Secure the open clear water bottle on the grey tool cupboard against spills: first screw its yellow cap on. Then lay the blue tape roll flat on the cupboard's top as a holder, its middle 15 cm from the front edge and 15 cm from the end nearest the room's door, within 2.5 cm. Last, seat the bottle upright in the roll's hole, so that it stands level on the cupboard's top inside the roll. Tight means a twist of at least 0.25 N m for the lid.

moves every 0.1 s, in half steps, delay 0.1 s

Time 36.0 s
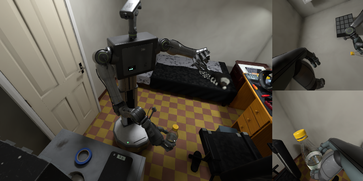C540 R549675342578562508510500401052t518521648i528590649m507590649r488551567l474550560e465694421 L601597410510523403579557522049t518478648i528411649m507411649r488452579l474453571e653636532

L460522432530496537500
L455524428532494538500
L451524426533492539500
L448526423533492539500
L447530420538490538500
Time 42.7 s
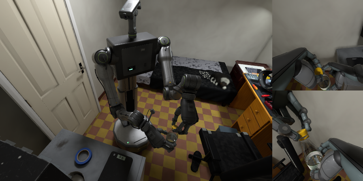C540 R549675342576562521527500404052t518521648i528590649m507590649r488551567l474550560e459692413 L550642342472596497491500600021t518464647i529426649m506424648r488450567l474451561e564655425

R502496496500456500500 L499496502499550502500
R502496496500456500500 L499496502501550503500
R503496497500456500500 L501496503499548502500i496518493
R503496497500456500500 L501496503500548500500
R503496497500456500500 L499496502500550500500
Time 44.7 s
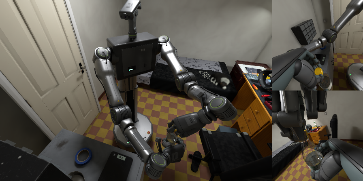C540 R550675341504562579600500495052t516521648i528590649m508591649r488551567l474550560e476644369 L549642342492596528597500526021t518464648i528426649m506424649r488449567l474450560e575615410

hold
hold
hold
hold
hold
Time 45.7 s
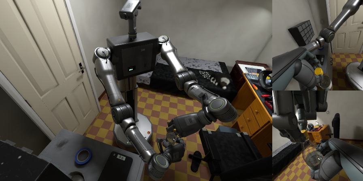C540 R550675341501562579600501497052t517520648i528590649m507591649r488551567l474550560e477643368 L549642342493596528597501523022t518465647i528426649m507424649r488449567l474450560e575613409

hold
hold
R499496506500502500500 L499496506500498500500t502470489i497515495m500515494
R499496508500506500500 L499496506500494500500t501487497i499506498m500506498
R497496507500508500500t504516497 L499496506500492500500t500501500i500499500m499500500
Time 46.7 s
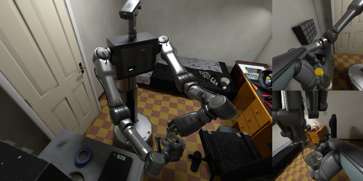C540 R549675342508562578599501489052t517520648i528590649m507590649r488551567l474550560e472650371 L549642342490596528595500532027t517468648i529424649m507422649r488449567l474450560e576619411

R493496506500544500500 L501498507500456500500t501508500i499489500m500491500r500503504l500502504
R492496508500546500500 L501498507500454500500t501510500i499489500m500491500r500502507l501504505
R492496508500546500500 L501498507500454500500i500494500m500495500r500501505l501502506
R492496508500546500500 L502498505499454502500t500502500r500500503l501501504
R495496507500544500500 L502498505499456502500t500499500r500500502l501501503
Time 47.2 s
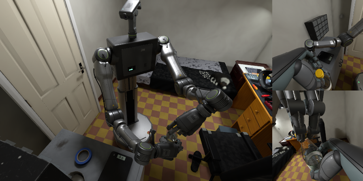C540 R549675342531563572591501459052t519520648i528590649m507590649r488551567l474550560e461666379 L549642342483596524581500559049t518478648i528412649m507412649r488451573l474454566e579631415

R495498507501544498500 L504498506500456500500t500498500r500500502l501500502
R494498508501544498500 L503498508500456500500r500500502l501500502
R494498508501546498500 L503498508500454500500r500500502
R494496508500546500500 L501498507498454499500r500500502l500500502
R496496509500546500500 L502498505498454499500r500500502
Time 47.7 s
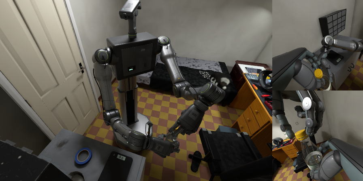C540 R549675342553562558573501432052t519521648i528590649m507590649r488551567l474550560e454679390 L549642343476596517558500582048t518477648i528412649m507412649r488451576l475454570e578642420

R496496509500544500500 L502498505500454500500r500501502
R496496509500544500500t501516497 L501498507500454500500
R498496510500546500500 L501498507500456500500
R498498510500546500500 L501498507500456500500
R497496512498546499500 L499498506500456500500
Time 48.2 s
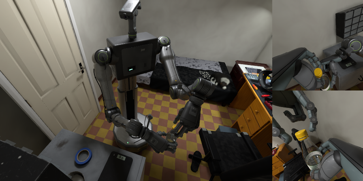C540 R548675342569562537547501412052t518521648i528590649m507590649r488551567l474550560e454688402 L549642343472596507527501596048t518477648i528412649m507412649r488452579l475454571e574649423

R498496510498544499500 L499498506500456500500
R498496510500540500500 L499500506501458498500
R499496508500534500500 L500498504501464498500
R499498506500524500500 L500498504
L501498503498488499500
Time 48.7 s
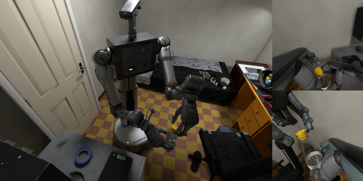C540 R548674342577562515518501402052t518521648i528590649m507590649r488551567l474550560e462693417 L549642343471596499497500600048t518477648i528412649m507412649r488452579l475454571e566654425

hold
hold
hold
hold
hold
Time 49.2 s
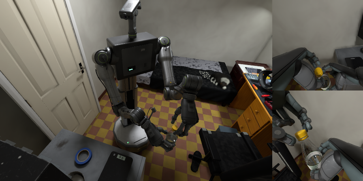C540 R548675342578562510512501401052t518521648i528590649m507590649r488551567l474550560e464694420 L549642342471596497491501600048t518477648i528412649m507412649r488452579l475454571e564655425

hold
R504496502 L498498504
L499498502
hold
hold
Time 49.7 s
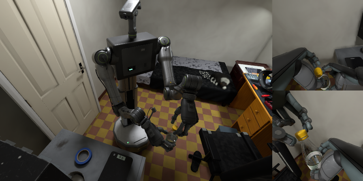C540 R548674342578562510512501401052t518521648i528590649m507590649r488551567l474550560e465694420 L549642343471596497492501600048t518477648i528412649m507412649r488452579l475454571e564655425

hold
R498496504 L501498503t500498500i500502500m500502500
L502498501t500495500i500505500m500506500
hold
L502498501t500495500i500505500m500506500
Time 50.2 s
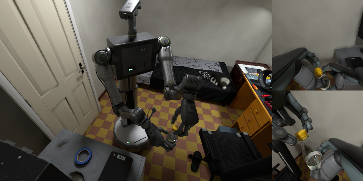C540 R548674342578562510512501401052t518521648i528590649m507590649r488551567l474550560e464694420 L549642342471596497492501600044t518475648i528414649m507414649r488452579l475454571e564655425

Lt500496500i500505500m500506500
Lt500496500i500505500m500506500
Lt500496500i500505500m500506500
Lt500496500i500505500m500506500
Lt499500500i500505500m500501499
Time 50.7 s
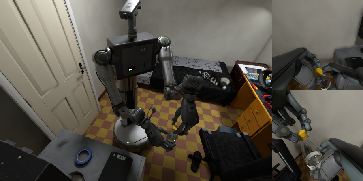C540 R548675342578562510512501401052t518521648i528590649m507590649r488551567l474550560e464694420 L550642342471596497492501600029t518469648i528422649m507423650r488452579l475454571e564655425

Li500505500
L500498504i500505500
Li500505500
Lt501491498i499503499m500504499r500500499
Lt502478494i498508497m500509497r500500497l501499497
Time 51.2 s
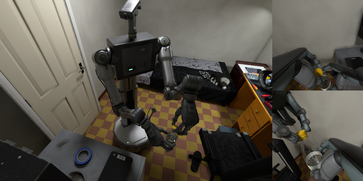C540 R548675342578562510512501401052t517521648i528590649m507590649r488551567l474550560e464694420 L550642342471596497492501600027t518470648i529428650m507423649r488452579l475454571e564655425

Lt503467489i497513494m500514494r500500496
Lt503467488i497515494m499515493l501499497
Lt502475492i498511496m499512495r500500496l501500497
hold
R501496503500498500500 L500496504500502500500r500500497l500500497
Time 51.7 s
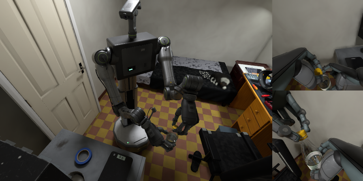C540 R548674342578562510512501401052t518520648i528590649m507590649r488551567l474550560e464694420 L550642342471596497491501600021t518466647i528429649m507424648r488452574l475453567e564655425

R499496502500492500500 L500496504500510500500r500499497l500500497
R500496500500482500500 L501498503500518500500
R501498498500472500500 L499498502502528501500m500512495r500499497l500499497
R500498496500464500500t501516498 L500498500500536500500
R501496494501458498500 L500496500500540500500t501476492r499499497
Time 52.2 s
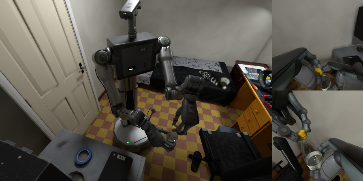C540 R549675342577562516520501402052t518520648i528590649m507590649r488551567l474550560e461693416 L550642342471596499500501600022t518466648i528429649m507424648r489452570l475453563e567654425

R500496496501456498500 L500496500499542502500t501474492i498512496m500513495l500499499
R502496496501456498500 L501496503499542502500t502470490i498513495m500515494r499498499
R501496498500458500500 L501496503499544502500t501476492i498511496m500512495r500498499l500499499
R502496496500458500500 L501496503500542500500t501472490i497512495m500514494l500499499
R502496496500458500500 L499496502500542500500t502469488i497514494m500516493
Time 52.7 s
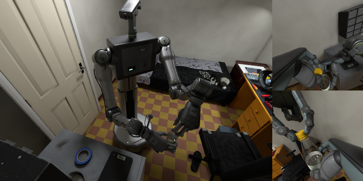C540 R549675342569561539549501413052t518521648i528590649m507590649r488551567l474550560e454687401 L550642342472596508529501596021t518466648i529429649m507424649r488450567l474451561e574649423

R502496496498460499500 L499496502500538500500t501476492i498511496m500513495
R503494499499466497500 L499496502499534502500t500474491i498511496
R502496501498478499500t498516497 L500496504499522502500t499471489i497513495m500515494
Lt498467487i497515494m500515493
R500496504500496500500 L502496505500504500500t497465486i497517494m500516493
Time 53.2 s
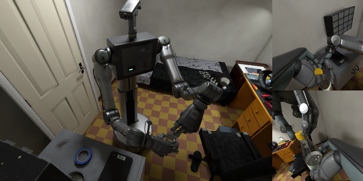C540 R549675341557561555569501428052t519520648i528590649m507590649r488551567l474550560e453680391 L549642342475596515553501585021t522466648i528428649m507425648r488449567l474450560e578643420

L500496504
hold
hold
R501496503500494500500 L500498504500506500500t495465486i497516494
R501496503500490500500 L500498504500510500500
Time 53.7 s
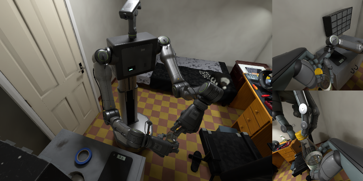C540 R549674341556561556570501429052t519520648i528590649m507590649r488551567l474550560e453680390 L550642342475596515554501584021t522466648i528429649m507426648r488449567l474450560e578642420

R504496502500484500500 L500496504500516500500
R504498502498480499500 L501498503500520500500
R504498502498476499500 L501496503502524501500t494466486m500515494
R502496501498476499500t497516497i500492499m501494498 L499496502500524500500
R502496501500476500500 L498496504500522500500
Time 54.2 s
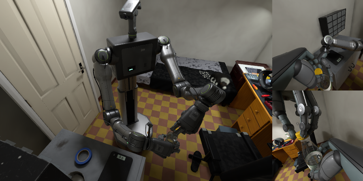C540 R549675341550561561577501437052t519520648i528590649m507590649r488551567l474550560e454676387 L550642342477596518562501578020t522465648i528429649m507426648r488449567l474450560e579640419

R502496501500480500500 L498498504500520500500t492466486i498515494
hold
hold
Lt490466486
Rt495516497m500494499
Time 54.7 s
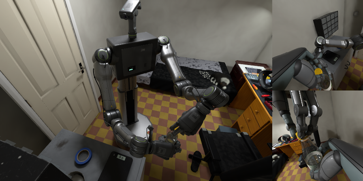C540 R549675341543561567584501445052t519520648i528590649m507589648r488551567l474550560e456672383 L549642341479596520571500571019t523465648i529430648m507426648r488449567l474450560e579636418

hold
Lt489466486i497513495
R500496504498496499500 L500496504t495483495i498507498m500508498
Lt501500500i501500500m500501500
L500494504t500501500i501500500m500499500
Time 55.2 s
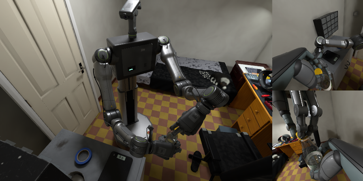C540 R549674341543561567584501445052t519520648i528590649m507589648r488551567l474550560e457672383 L549642341479596520571500571020t523465648i528430648m507426648r488449567l474450560e579636418

L502494505i500499500
L502492505t497500500m500498500
L502492505500502500500i499499500
L503484503501498503500t498504499i500496499m500495499r500500501l500500501
L506470501503494508500t495507499i500488499m500491500r500503504l500501502
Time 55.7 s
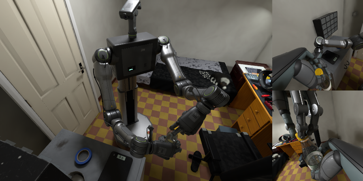C540 R549674341542561567585501447052t516521648i528591649m507591649r488551567l474550560e457672383 L549642342479596521571500570026t524469648i529427649m507424648r488449567l474450560e579636417

L515458505508486512500t494511499i500483499m500488501r500502508l501502506
Rt503515498m500491498 L526454516510480517500t496510500i499484500m500488501r500500505l502504505
R490500502500506500500 L544460534515476522500t498509501i499489501m500489501r500500503l501502506
R474504504499514502500 L559472556516472524500t500505501r500500502l500501505
R450512504499526502500t504515498 L571482572517470525500m500497500r500500502
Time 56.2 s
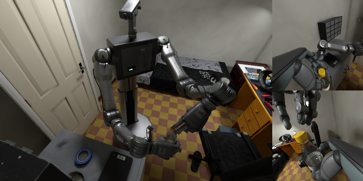C540 R549674341542561567584500446052t513521647i528590649m508591649r488551567l474550560e456672383 L552634343469592523564502577056t518481648i528407648m507408649r488451573l475454567e585634418

R427516507498536504500 L575490583519468526500r500500502
R411520509498544504500 L576490586518468528500r500500502
R404522510499548502500t504515498 L575492583518470528500r500500502l501500501
R401524512499548502500 L568492575517472525500r500500502
R401524512501548503500 L556494562515478520500t499500500r500501502
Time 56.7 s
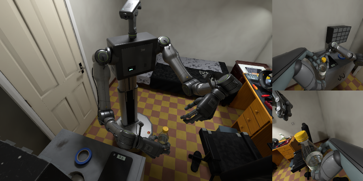C540 R535679341556563553568502427052t515521648i528590649m508591649r488551567l474550560e440683393 L567631359447582524544503590061t518484648i528405649m507405649r488451577l474454570e602645431

R403522512501548503500 L540496544511484514500
R400522513499548502500
R400522513499548502500 L506498511
R398522514499548502500
R398522514499548502500t504516498 L498498504
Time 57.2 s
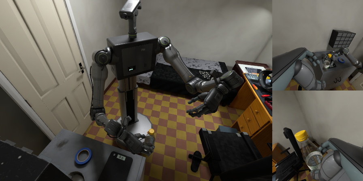C540 R515684342570564530538502408052t516521648i528590649m508590649r488551567l474550560e420692408 L574630367437574523534500594061t518484648i528405649m507405649r488452579l475454571e611649440

R398522514497548501500
R399522517497548501500
R397522516497548501500
R396522518498548499500
R394524517498548499500
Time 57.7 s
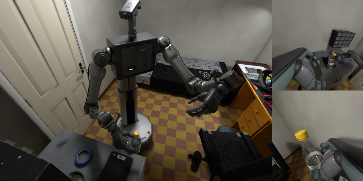C540 R494689343576565504504501400052t518520648i528590649m508590649r488551567l474550560e402695426 L574630367437574523534500594061t518484648i528405649m507405649r488452579l475454571e611649440

R394524517498548499500
R394524517498548499500
R394524517498550499500
R394522519498550499500
R392524518497550501500
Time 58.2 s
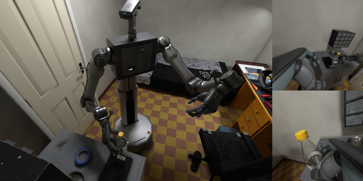C540 R471694345573564477470500405052t518520648i528590649m508590649r488551567l474550560e389695444 L574630367437574523534500594061t518484648i528405649m507405649r488452579l475454571e611649440

R394526519496550498500
R394530517496550498500
R398534519496550498500
R407540518496548498500
R418548517497546497500
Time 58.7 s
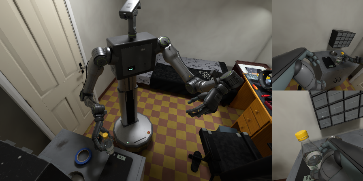C540 R449700347562562452439499421052t518520648i528590649m508590649r488551567l474550560e383693461 L574630367437574523534500594061t518484648i528405649m507405649r488452579l475454571e611649440

R437550514497540497500
R458544510499530497500
R478530506500520500500
R489516504
hold
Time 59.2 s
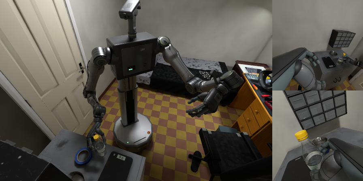C540 R435709348549560437421500439052t518520648i528590649m508590649r488551567l474550560e388695472 L574630367437574523534500594061t518484648i528405649m507405649r488452579l475454571e611649440

L500498504
hold
hold
hold
hold
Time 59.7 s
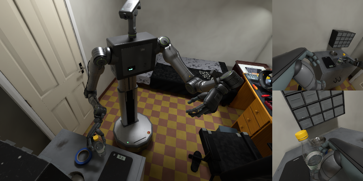C540 R435710348547561436420500440052t518520648i528590649m508590649r488551567l474550560e389695472 L574630367437574523534500594061t518484648i528405649m507405649r488452579l475454571e611649440

R502498501
R500498500 L503498503
hold
hold
hold
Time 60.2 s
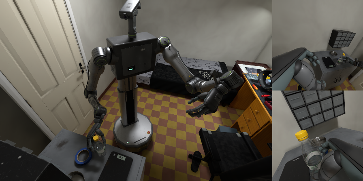C540 R435710348547561436420500440052t518520648i528590649m508590649r488551567l474550560e389695472 L574630367437574523534500594061t518484648i528405649m507405649r488452579l475454571e611649440

hold
R502500505
R501502507500502500500
R502506510
R502506512
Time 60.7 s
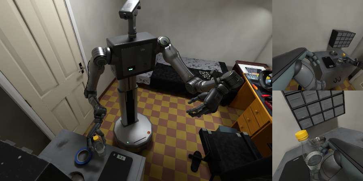C540 R435710348547561436420500441052t518520648i528590649m508590649r488551567l474550560e389695472 L574630367437574523534500594061t518484648i528405649m507405649r488452579l475454571e611649440

R502508510
R501508507
R500506504
R501504503
R501504503
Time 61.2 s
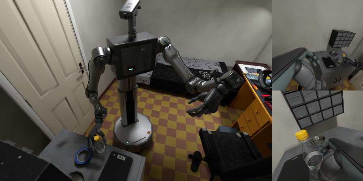C540 R435712349547561436419500441052t518520648i528590649m508590649r488551567l474550560e391696474 L574630367437574523534500594061t518484648i528405649m507405649r488452579l475454571e611649440

R501504503
R500504504
R498504504
R498506504500502500500
R499496502500500500500
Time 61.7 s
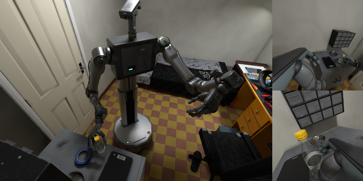C540 R435713349547560436419500441052t519520648i528590649m508590649r488551567l474550560e392696475 L574630367437574523534500594061t518484648i528405649m507405649r488452579l475454571e611649440

Rt499517497m499494498
hold
hold
hold
hold
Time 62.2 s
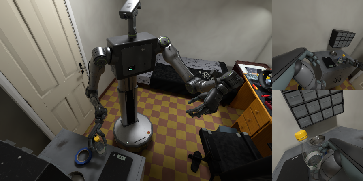C540 R435713349547561436419500441052t518520648i528590649m507590648r488551567l474550560e391696475 L574630367437574523534500594061t518484648i528405649m507405649r488452579l475454571e611649440

R500498504500502500500t501510499i500495499m500496499
R500496504t500501500i500499500m500499500
R501494503t500499500i500501500m500501500
hold
R499494502t501500500i500501500m500501500
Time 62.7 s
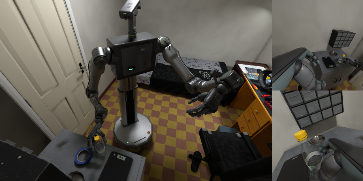C540 R435713349546561435419500442055t517519648i528591649m507591649r488551567l474550560e392696475 L574630367437574523534500594061t518484648i528405649m507405649r488452579l475454571e611649440

R498492506t501500500
R487490520t501497500i500504500m500503500
R475488537t501493500i500508500m500508500r500500503l500499502
R463488549t500489500i500511500m500512500r500500505l501497506
R455488553501500503500t500490500i500510500m500511500r500498505l500498504
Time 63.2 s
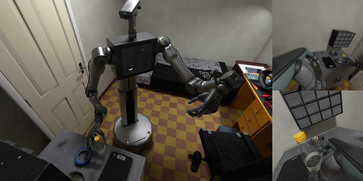C540 R433712351546561435419500442063t518515648i528596649m507596649r488551567l474550561e390695477 L574630367437574523534500594061t518484648i528405649m507405649r488452579l475454571e611649440

R438496532507500505500t500494500m500506500r500496505l501498507
R421506507513502510500t500498500i500502500r500497505
R405516474520504513500r500499506l501499505
R394520452523508517500r500500502
R392518438525510517500t500501500r500500502
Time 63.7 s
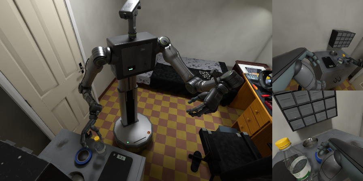C540 R420712356543566439418500442083t518505648i528606649m507606649r488548576l475546570e373686477 L574630367437574523534500594061t518484648i528405649m507405649r488452579l475454571e611649440

R395514437525512517500
R409510443524510515500
R426506455519508512500
R455502474512506507500
R477498488
